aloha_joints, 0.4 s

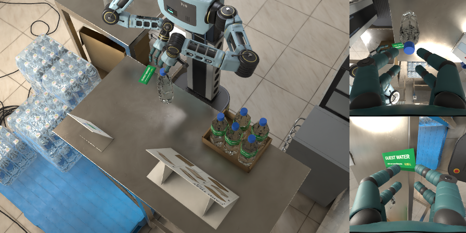R joints 48 32 -127 136 -9 -104 -61, 229 -102 51, 60 -1 -80, -80 -1 -60, 24, tips 19 -20 131, 19 20 131, -19 20 131, -19 -20 131. L joints 94 56 -77 126 -72 85 72, 366 109 337, -1 -30 -95, 100 -1 -1, 30, tips 19 23 131, 19 -23 131, -19 -23 131, -19 23 131. Torso joints 833. Base. Camera 1164 836 1840, -35 -31 -88, -59 80 -5
[1.648, 0.970, -1.349, 2.196, -1.259, 1.492, 1.250, 0.27, 0.019, 0.023, 0.131, 0.019, -0.023, 0.131, -0.019, -0.023, 0.131, -0.019, 0.023, 0.131, 0.843, 0.554, -2.220, 2.369, -0.151, -1.810, -1.062, 0.21, 0.019, -0.020, 0.131, 0.019, 0.020, 0.131, -0.019, 0.020, 0.131, -0.019, -0.020, 0.131, 0.833, 0.000, 0.000, 0.000]

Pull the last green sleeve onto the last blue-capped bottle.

[1.647, 0.970, -1.350, 2.194, -1.259, 1.492, 1.248, 0.27, 0.019, 0.022, 0.131, 0.019, -0.023, 0.131, -0.019, -0.023, 0.132, -0.019, 0.022, 0.131, 0.555, 0.498, -2.370, 1.975, -0.851, -1.914, -1.005, 0.18, 0.019, -0.017, 0.130, 0.019, 0.017, 0.130, -0.019, 0.017, 0.130, -0.019, -0.017, 0.130, 0.833, 0.000, 0.000, 0.000]
